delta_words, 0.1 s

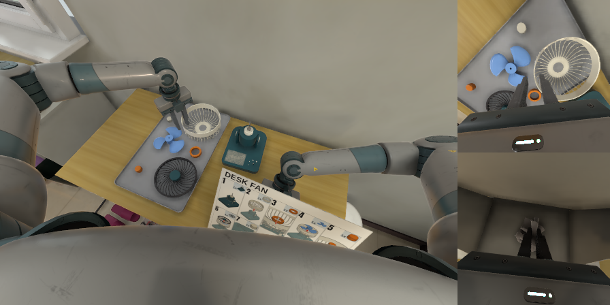R 135 710 101, -24 81 -54, -91 0 42, 11. L -205 626 498, 0 100 0, 80 0 60, 32. Base. Head 6 60. Camera 1511, 0 87 49, 100 0 0

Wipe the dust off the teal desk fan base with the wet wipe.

R right 0 tipaway 0 close 5 L right 0 B500500500
